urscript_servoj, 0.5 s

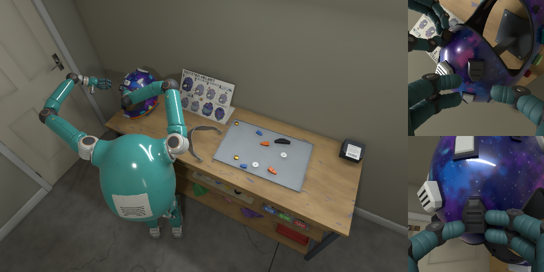R joints 131 26 -98 99 -132 70 72, 571 127 1075, 85 18 -50, -29 -63 -72, 21, tips 0 -21 130, 12 18 132, -12 17 132. L joints 95 82 -71 75 -33 63 84, 604 262 1113, 30 -77 -56, 33 63 -70, 31, tips 0 25 130, 12 -23 131, -12 -23 131. Torso joints 451. Base. Camera -714 -417 2211, 62 3 -79, -1 -100 -5
servoj([2.2782, 0.4619, -1.7110, 1.7252, -2.2992, 1.2151, 1.2639]) # right
rq_move(213) # right
set_thumb([0.000, -0.021, 0.130]) # right
set_index([0.012, 0.018, 0.132]) # right
set_middle([-0.012, 0.017, 0.132]) # right
servoj([1.6639, 1.4297, -1.2359, 1.3171, -0.5698, 1.0974, 1.4685]) # left
rq_move(193) # left
set_thumb([0.000, 0.025, 0.130]) # left
set_index([0.012, -0.023, 0.131]) # left
set_middle([-0.012, -0.023, 0.131]) # left
set_torso([0.451])
set_base([0.000, 0.000, 0.0000])

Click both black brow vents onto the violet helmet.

servoj([2.2800, 0.4642, -1.7091, 1.7301, -2.2972, 1.2189, 1.2637]) # right
rq_move(193) # right
set_thumb([0.000, -0.025, 0.131]) # right
set_index([0.012, 0.022, 0.132]) # right
set_middle([-0.012, 0.022, 0.132]) # right
servoj([1.6617, 1.4280, -1.2366, 1.3156, -0.5694, 1.0971, 1.4672]) # left
rq_move(192) # left
